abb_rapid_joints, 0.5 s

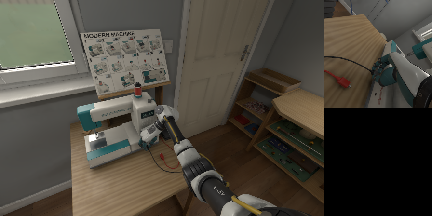R joints 38 21 69 62 -97 -89, 549 -273 773, 15 10 -98, 4 99 11, 9, tips 16 32 124, 30 56 125, 5 58 125, -10 43 56, -22 42 51. Torso joints 302. Base. Head -33 34. Camera 101 -53 1415, 66 -45 -61, -54 -84 4
MoveAbsJ [38.2,21.0,68.9,62.1,-97.1,-88.9], vmax, fine, tool0;
g_MoveTo 9.4;
Set_thumb [16.5,32.5,124.4];
Set_index [29.7,56.0,125.3];
Set_middle [5.0,57.8,124.8];
Set_ring [-9.7,42.8,55.9];
Set_little [-21.9,42.0,51.0];
Set_torso [301.7];
Set_base [0.0,0.0,0.0];
Set_head [-32.9,34.0];

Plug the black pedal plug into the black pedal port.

MoveAbsJ [39.7,20.5,66.4,61.1,-95.8,-91.0], vmax, fine, tool0;
g_MoveTo 0.0;
Set_thumb [20.0,70.6,105.6];
Set_index [19.5,35.5,116.0];
Set_middle [5.0,41.4,115.9];
Set_ring [-9.9,42.2,56.4];
Set_little [-21.5,41.6,51.3];
Set_head [-32.7,34.0];
